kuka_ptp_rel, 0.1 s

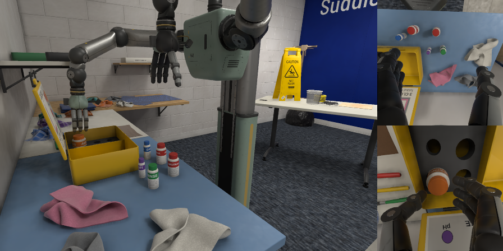R joints 96 27 -118 74 -62 10 47, 640 -213 132, 7 3 -100, -3 100 3, 45, tips 0 -32 144, 23 29 146, 0 31 146, -23 30 146. L joints 135 46 -112 136 -77 29 86, 379 202 362, -1 1 -100, 0 100 1, 126, tips 0 76 145, 23 -74 147, 0 -74 147, -23 -74 147. Torso joints 774. Base. Camera 670 853 412, -48 -84 -28, -87 49 1

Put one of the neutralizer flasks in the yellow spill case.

R: PTP_REL {A1 0.90, A2 -0.34, A3 0.76, A4 2.00, A5 -1.74, A6 -0.23, A7 1.95}
R: GRIP(49.7)
R: SET_middle({middle_x 0.0, middle_y -1.0, middle_z 0.5})
